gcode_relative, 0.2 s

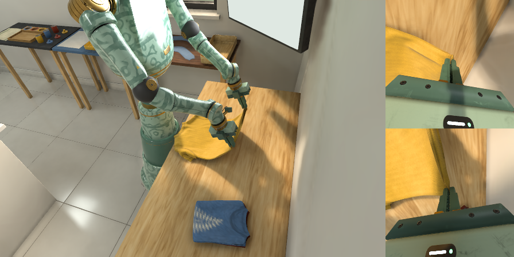R 484 -178 156, 40 4 -91, 92 -2 40, 4. L 484 98 153, 40 -5 -92, 92 2 40, 3. Base. Camera 637 -910 1015, -29 64 -71, 94 34 -9

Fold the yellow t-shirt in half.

T1 G91 G1 X0.0 Y0.0 Z0.0 A0.0 B0.0 C0.0 S2.4
T2 G91 G1 X0.1 Y0.1 Z0.4 A0.0 B0.0 C0.0 S1.7
